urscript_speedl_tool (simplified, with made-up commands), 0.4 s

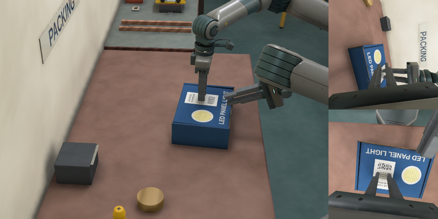R 134 937 1559, -1 100 0, -17 0 -98, 30. L 218 892 1455, -91 39 17, -38 -92 7, 14. Base. Camera 1041, 0 54 84, 100 0 0

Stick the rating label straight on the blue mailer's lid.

right: speedl(in_tool([0.008, 0.002, -0.041, 0.00, 0.00, 0.00]), a=5)
right: rq_move(196)
left: speedl(in_tool([0.193, 0.067, -0.012, 0.54, 0.01, 0.00]), a=5)
left: rq_move(227)
set_base([0.000, 0.000, 0.000])
